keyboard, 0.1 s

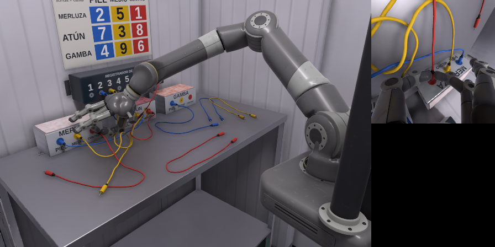R -321 426 952, -68 72 -11, -56 -61 -56, 3, tips 0 -15 159, 30 95 176, 0 12 161, -30 95 176. Base. Camera 475, -1 39 92, 100 2 0

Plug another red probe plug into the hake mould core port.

> a1 w1 x3
